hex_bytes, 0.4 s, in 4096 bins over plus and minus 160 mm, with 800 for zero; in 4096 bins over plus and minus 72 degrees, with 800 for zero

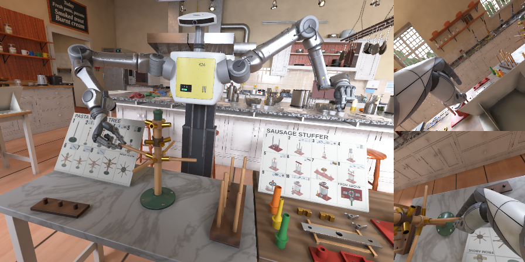R -287 265 683, 82 58 0, -35 49 -80, 0, tips 17 39 134, 17 62 136, 7 48 67, -11 46 60. L 680 88 858, -20 87 -46, 35 50 79, 13, tips 15 -30 134, 17 -72 135, 7 -47 80, -11 -44 71. Base. Camera 471, 2 27 96, 100 -6 0

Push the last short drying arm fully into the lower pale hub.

8167FA824800800800FFB800800800800800800800800800800800800800800800800800800DFB800800800800800800800800800800800800800800800
